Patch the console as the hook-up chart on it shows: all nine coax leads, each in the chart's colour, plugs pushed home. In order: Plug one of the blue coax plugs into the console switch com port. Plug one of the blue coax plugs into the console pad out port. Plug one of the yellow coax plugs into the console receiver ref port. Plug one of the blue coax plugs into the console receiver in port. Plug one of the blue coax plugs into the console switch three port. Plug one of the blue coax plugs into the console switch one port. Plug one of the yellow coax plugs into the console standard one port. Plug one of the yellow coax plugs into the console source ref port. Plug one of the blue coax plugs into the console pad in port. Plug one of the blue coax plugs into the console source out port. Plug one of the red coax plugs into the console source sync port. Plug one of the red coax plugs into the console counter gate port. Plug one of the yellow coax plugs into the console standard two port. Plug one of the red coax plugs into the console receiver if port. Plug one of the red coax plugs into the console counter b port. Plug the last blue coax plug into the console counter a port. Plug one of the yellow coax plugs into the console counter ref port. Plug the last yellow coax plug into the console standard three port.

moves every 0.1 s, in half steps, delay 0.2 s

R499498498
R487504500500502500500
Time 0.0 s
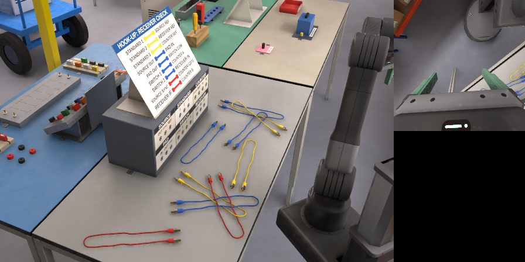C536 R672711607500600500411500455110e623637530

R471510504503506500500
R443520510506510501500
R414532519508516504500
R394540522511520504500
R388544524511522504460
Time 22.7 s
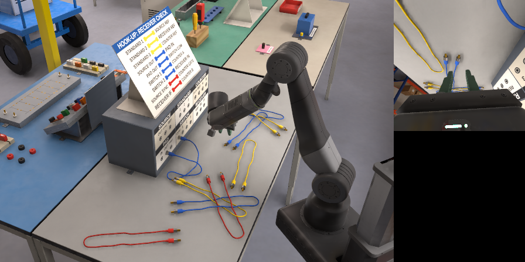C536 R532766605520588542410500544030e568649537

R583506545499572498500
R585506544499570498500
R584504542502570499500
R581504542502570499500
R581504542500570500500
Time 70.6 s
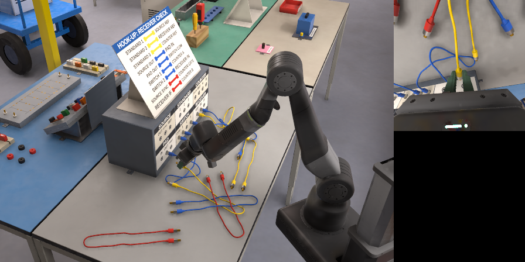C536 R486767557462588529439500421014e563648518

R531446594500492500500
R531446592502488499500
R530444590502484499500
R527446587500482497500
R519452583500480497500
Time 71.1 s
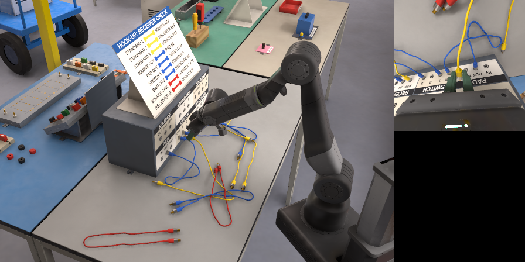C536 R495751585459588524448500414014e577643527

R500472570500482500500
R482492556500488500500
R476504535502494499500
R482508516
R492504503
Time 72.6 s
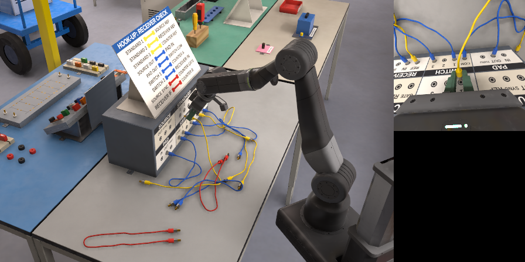C536 R493746602457588519460500408014e574646536

hold
hold
hold
hold
hold
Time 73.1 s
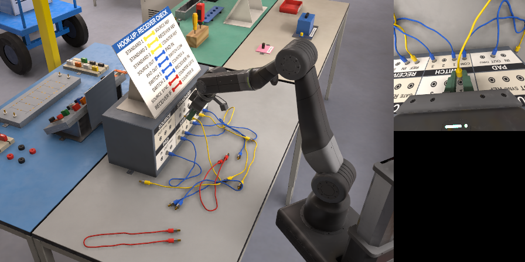C536 R493746602457588519461500408014e574646536

hold
hold
hold
hold
hold
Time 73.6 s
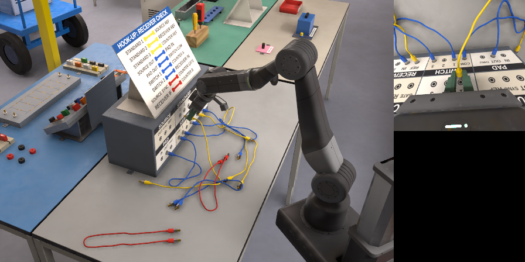C536 R493746602457588519461500408014e574646536

hold
R494498502499502498500
R485498506
R485500506499500498500
R488498504
R488496504
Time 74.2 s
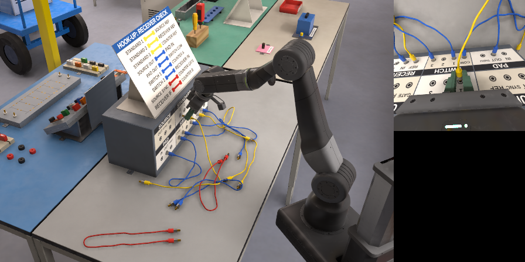C536 R490746603458589518460500408014e573647536

R485496506
R483498508
R482498509
R483498508
hold
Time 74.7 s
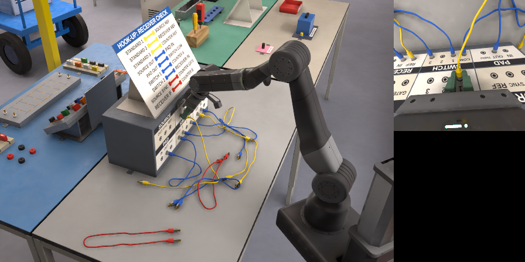C536 R487746604459590517460500408014e569649538

R497498502
R503498500
R504498499
hold
hold
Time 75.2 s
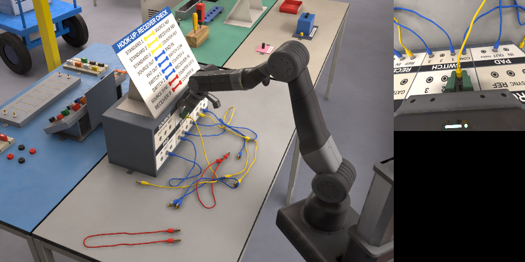C536 R486746605458589518460500408014e569649538

R502498499500500500516
hold
hold
hold
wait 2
R506490495
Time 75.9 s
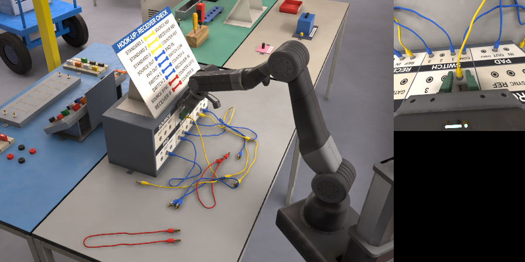C536 R486746605458589518460500408030e569649538

R508474491
R502466469502502503500
R487470435502506506500
R473486410503506508500
R465510399503506508500
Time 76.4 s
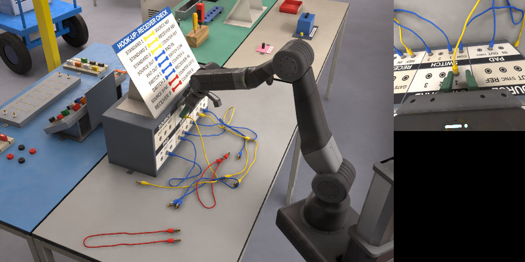C536 R486741600457588519459500409030e572647535

R464528395503508508500
R467534395503508508500
R470536400503506508500
R471538404503504508500
R471538412503504508500
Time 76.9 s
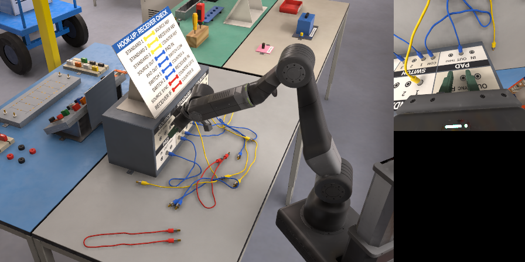C536 R476746572453585525453500412030e572644523

R472538419503506508500
R468540427503506508500
R461542434503506508500
R450548450503506508500
R434556472504508509500
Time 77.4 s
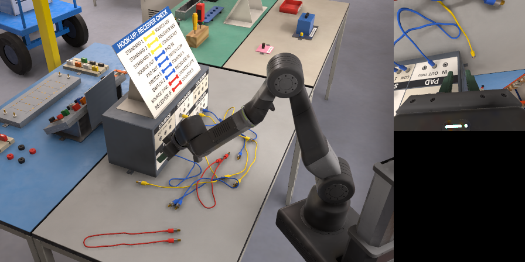C536 R467758550450581531448501414030e563648515

R432558493504508509500
R447554509503506508500
R466542515
R486528511
R496514505
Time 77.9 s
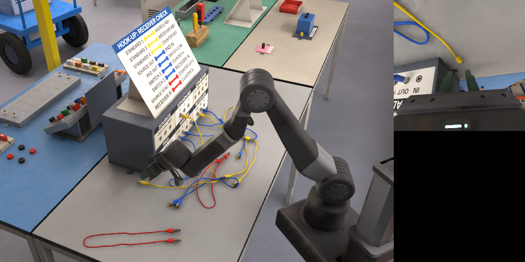C536 R452773545447576537443501418030e545660515

R502504503
hold
R501498502
hold
hold
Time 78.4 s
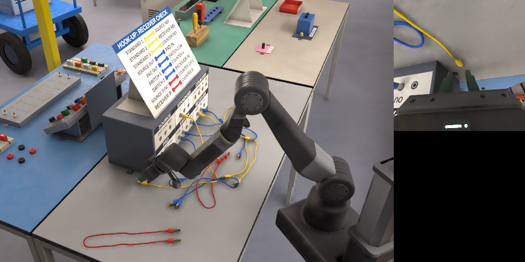C536 R450776546447576537443500418030e541663517

hold
hold
hold
hold
hold
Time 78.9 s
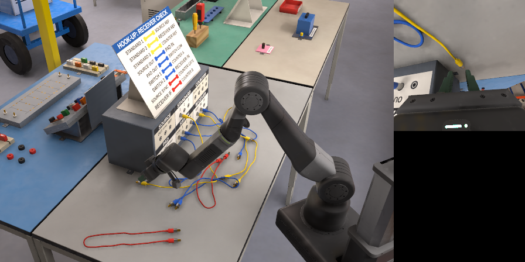C536 R450776546447576537443500418030e541664517

hold
hold
hold
hold
hold
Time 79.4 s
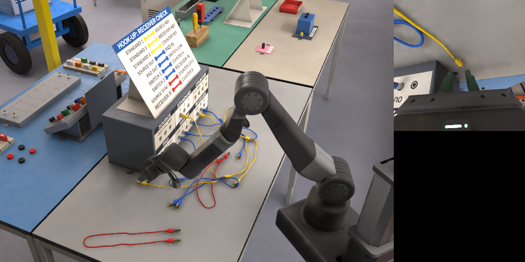C536 R450776546447576537443500418030e541664517

hold
hold
hold
hold
hold
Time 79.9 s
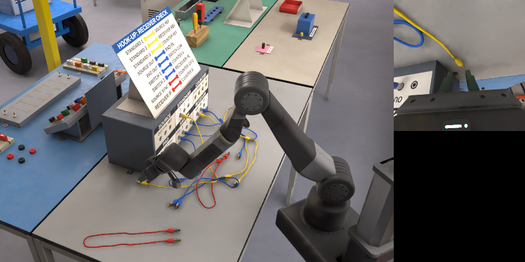C536 R450776546447576537443500418030e541664517

hold
hold
hold
R497510502500500500510
R492524503
R494530502
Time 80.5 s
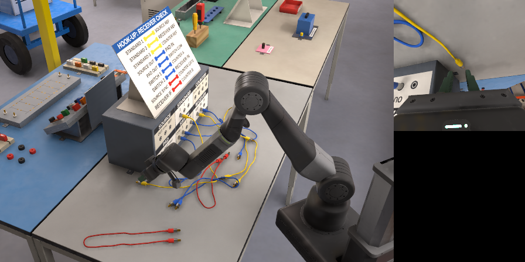C536 R450777546447576537443500418030e540664517

R498528501
R503522500
R503512500498500501460
hold
R503500500
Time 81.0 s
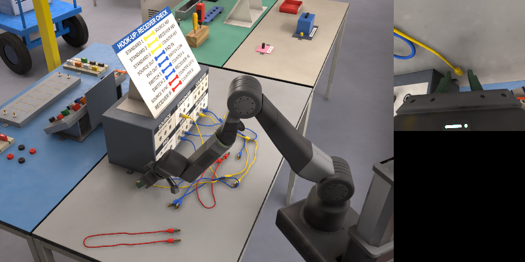C536 R449784547447576537443500418040e537668519

hold
hold
hold
R503496500
R504486499
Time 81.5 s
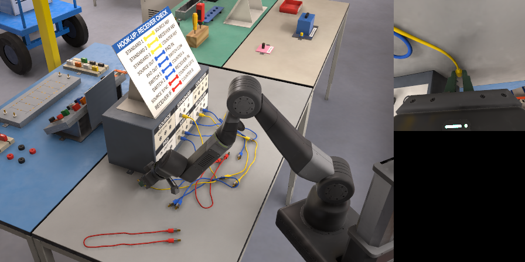C536 R449784547446576537443500418014e537668519

R508468497
R526442488501498502500
R546422481501496502500
R571418485500494500500
R586422498500492500500
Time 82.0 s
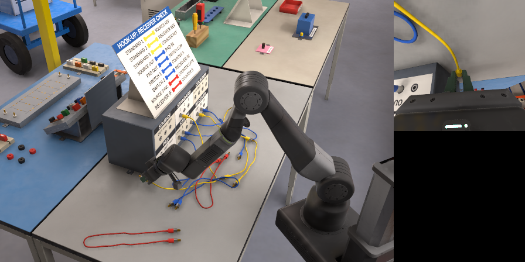C536 R452775545446575537444500417014e541664518

R583424528500490500500
R572428553500490497500
R556438565500492497500
R545448567500494500500
R535458564500496500500
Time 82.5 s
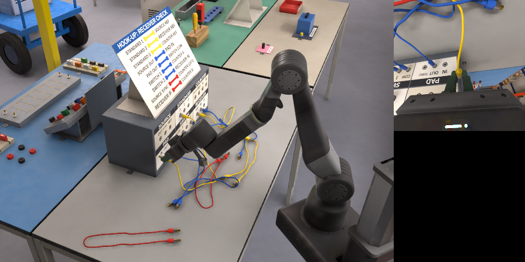C536 R474752553443576531452500412014e570645518

R531462559502496499500
R531468554502496499500
R533472555500494500500
R535478556500494500500
R532488553502494499500
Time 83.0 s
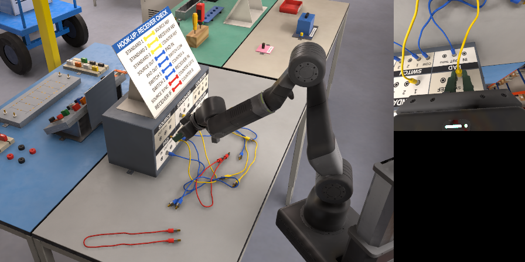C536 R482743569441576528457500410014e580641520

R516502548
R497516542500496500500
R486520528
R486516515
hold
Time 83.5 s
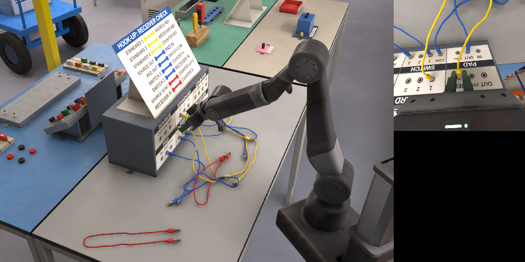C536 R485745581440576526460500408014e579642524

R500500500
hold
hold
hold
hold
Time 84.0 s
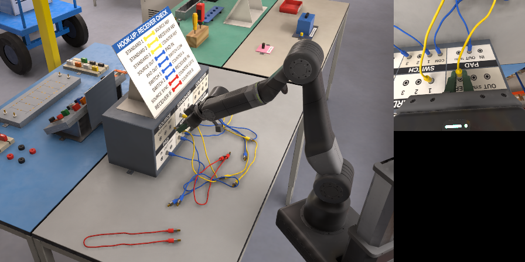C536 R484746582440576526460500408014e577642525

R494498502499500496500
R486500505497502492500
R485500506
R488500507
R488498507
R488498507
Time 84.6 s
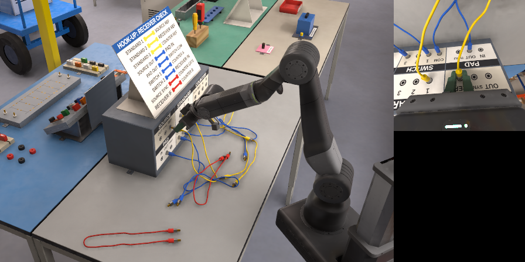C536 R480746583443578525459500409014e575643526

R485498506
R482498509
R482500509
hold
R497500502
